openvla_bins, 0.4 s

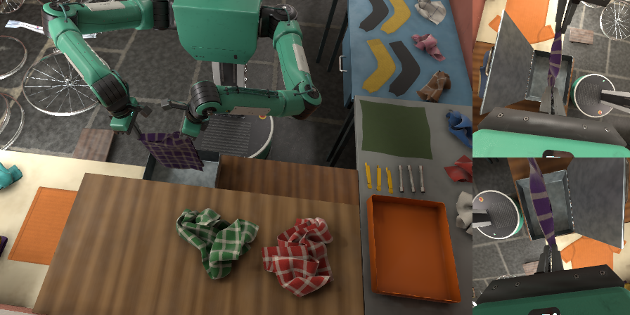R -325 -78 1079, 10 51 85, -15 86 -49, 4. L -166 -73 1044, -41 40 82, 13 -86 49, 3. Base. Camera 1277, -1 -47 -88

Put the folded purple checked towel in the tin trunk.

125 162 123 98 121 131 6 125 164 127 97 121 132 12 128 128 128
